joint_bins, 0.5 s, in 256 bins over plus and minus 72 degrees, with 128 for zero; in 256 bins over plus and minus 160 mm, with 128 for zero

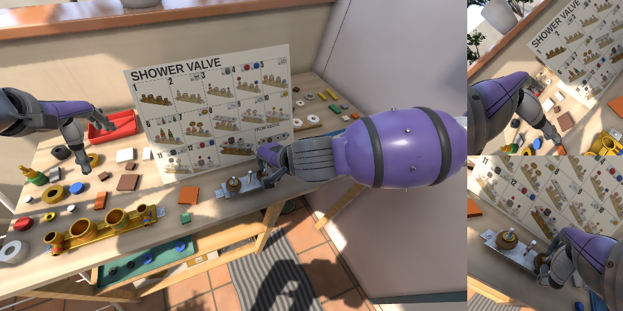R joints 114 45 -116 122 30 -56 82, 468 -86 29, 0 0 -100, 94 34 0, 10, tips 17 28 106, 18 63 108, 7 44 74, -10 40 66. L joints 79 83 -48 134 59 -71 53, 445 285 178, 0 0 -100, -100 0 0, 96, tips 15 12 123, 21 -106 124, 4 -106 125, -13 -107 122. Torso joints 395. Base. Head 0 52. Camera 173 0 488, 62 0 -78, 0 -100 0

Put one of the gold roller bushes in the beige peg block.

135 130 131 133 138 124 124 0 128 131 128 129 124 127 128 128 124 128 128 125 128 128 128 128 128 128 128 255 128 128 128 128 128 128 128 128 128 128 128 128 128 128 128 128 128 128
